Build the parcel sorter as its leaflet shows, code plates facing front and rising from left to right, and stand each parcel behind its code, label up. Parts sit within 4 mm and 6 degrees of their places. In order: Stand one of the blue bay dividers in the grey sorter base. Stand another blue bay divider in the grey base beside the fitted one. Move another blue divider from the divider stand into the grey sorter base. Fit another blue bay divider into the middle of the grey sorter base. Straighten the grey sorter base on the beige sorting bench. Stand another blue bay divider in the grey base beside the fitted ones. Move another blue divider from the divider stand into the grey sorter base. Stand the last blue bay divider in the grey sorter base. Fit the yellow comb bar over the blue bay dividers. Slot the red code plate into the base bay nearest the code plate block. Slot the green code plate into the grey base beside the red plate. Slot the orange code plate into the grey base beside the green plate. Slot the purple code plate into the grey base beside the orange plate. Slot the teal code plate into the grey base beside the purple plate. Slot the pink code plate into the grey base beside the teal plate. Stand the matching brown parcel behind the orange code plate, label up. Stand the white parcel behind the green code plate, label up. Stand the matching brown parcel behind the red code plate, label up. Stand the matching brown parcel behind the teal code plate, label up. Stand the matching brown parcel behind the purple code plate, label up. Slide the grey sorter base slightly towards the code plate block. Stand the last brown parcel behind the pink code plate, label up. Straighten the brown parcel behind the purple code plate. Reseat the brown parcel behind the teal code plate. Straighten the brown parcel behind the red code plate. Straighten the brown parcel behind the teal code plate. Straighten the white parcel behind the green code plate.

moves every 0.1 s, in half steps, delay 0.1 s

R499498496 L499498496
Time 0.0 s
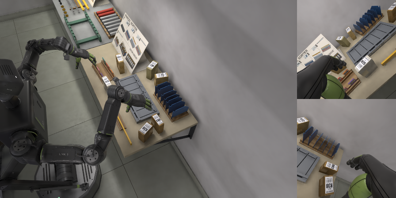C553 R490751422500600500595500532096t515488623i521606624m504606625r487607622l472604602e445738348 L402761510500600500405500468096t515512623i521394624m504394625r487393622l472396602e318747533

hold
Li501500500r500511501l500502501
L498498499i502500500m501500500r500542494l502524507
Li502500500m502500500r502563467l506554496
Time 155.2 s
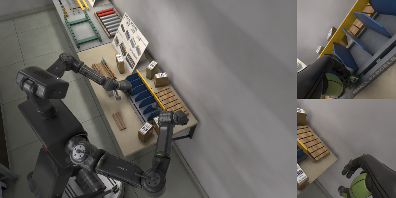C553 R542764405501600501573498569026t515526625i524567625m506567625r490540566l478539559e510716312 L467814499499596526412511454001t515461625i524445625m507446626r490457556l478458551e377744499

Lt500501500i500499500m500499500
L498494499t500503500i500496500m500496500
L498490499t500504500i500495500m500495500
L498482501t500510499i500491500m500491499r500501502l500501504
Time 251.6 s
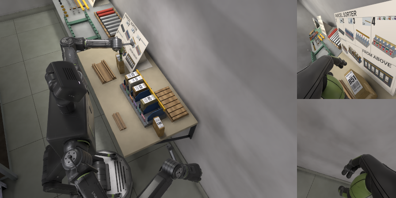C553 R553764337501600500597498522026t515526625i524567625m506567625r490540566l478539559e478716272 L450782565499600505530505405096t515512623i523394624m507394625r490460566l479460560e384728519

L492522509501490502500
hold
L498500499
L498498499502500499500
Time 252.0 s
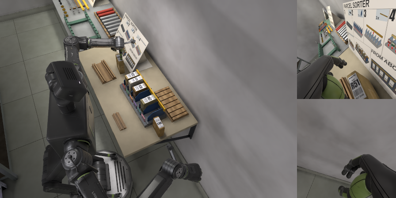C553 R553764337501600500597499522026t515526625i524567625m506567625r490540566l478539559e478716272 L449785566498600505535505406096t515512623i523394624m507394625r490460566l479460560e386728519

hold
hold
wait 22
Lt500504499i498493497m497494499r500500497l500500498
hold
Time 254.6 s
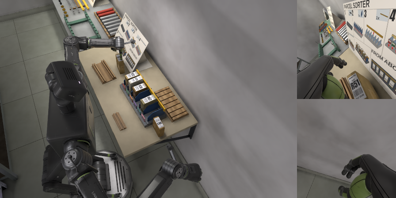C553 R553764336501600500597498522026t515526625i524567625m506567625r490540566l478539559e478716272 L449785567498600505535506406096t515513623i523393624m506393625r490460566l479460559e386728519

Lt500504499m498495499r500500497
Lt500504498i500498499m500496499r500501498l501501498
Lm500497500r500501498
Lr500501498
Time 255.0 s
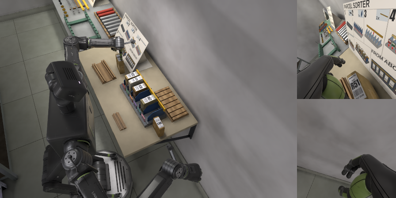C553 R553764336501600500597498522026t515526625i524567625m506567625r490540566l478539559e478716272 L449785567498600505535506406096t515519620i522387621m504385624r490461561l479461556e386728519

Lr500501498l500501498
Li500501501r500501498
Lr500501498
Li500499500
Li500498499r500500499
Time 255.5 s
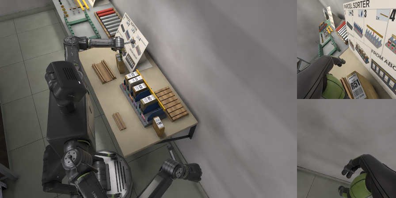C553 R553764336501600500597498522026t515526625i524567625m506567625r490540566l478539559e478716272 L449785567498600505535506406096t515519620i522387621m504385624r490462559l479462554e386728519

hold
hold
Li500498499
L499496496
hold
L499498496
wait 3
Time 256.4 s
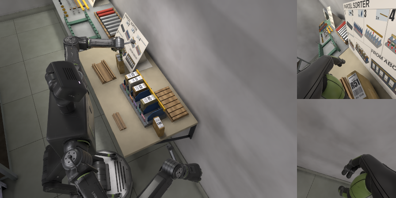C553 R553764336501600500597498522026t515526625i524567625m506567625r490540566l478539559e478716272 L449785566498600505535506406096t515519620i522387621m504385624r490462559l479462554e386728519

L499512496498498501500
L500528494
L500536494
L498536494499498498500
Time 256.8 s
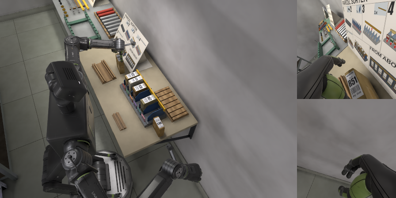C553 R553764336501600500597498522026t515526625i524567625m506567625r490540566l478539559e478716272 L449792565497600504536505407096t515519620i522387621m504385624r490462559l479462554e387727520

L499532496
L499524498
L497512497
hold
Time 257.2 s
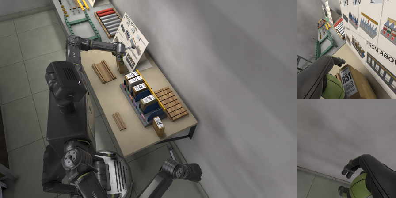C553 R553764337501600500597499522026t515526625i524567625m506567625r490540566l478539559e478716272 L449797565498600504537505407096t515519620i522387621m504385624r490462559l479462554e389727520

hold
Lt500488504i502512504m502513501r500498507l500499505
hold
Lt500489504
Lt500496502i501498499m501505500
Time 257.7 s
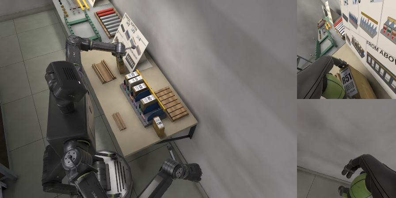C553 R553764336501600500597498522026t515526625i524567625m506567625r490540566l478539559e478716272 L449796565498600504537505407096t515512623i523397625m506397625r490460566l478461559e389727520

Lm501505500
Lt500495501i500500501m500501500
Lt500490502i500503501m500503500r500499499l501500499
L499498498t500485503i500507502m500506501r500500497l501500497
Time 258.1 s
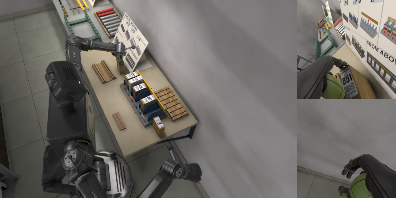C553 R553764336501600500597498522026t515526625i524567625m506567625r490540566l478539559e478716272 L449797565498600504537505407096t515509624i524397625m506398625r490460566l479461559e389727520

L499494498t500485503i499508502m500509501
L499474498500502500500t500485503i499510503m500510501r500500497l501500497
L502448493500506500500r500500497l501499497e481506493
L511424474500518500500r500500497e472510490
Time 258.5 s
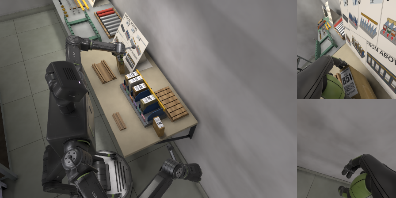C553 R553764337501600500597499522026t515526625i524567625m506567625r490540566l478539559e478716272 L450791565498600504535505406094t515508624i523398626m506399625r491460562l480461555e387728519

L520406456500530500500i500508502r500500497l500500498
L526396448500536500500r500500497l500500498
L527394444500540500500
L528392441500540500500
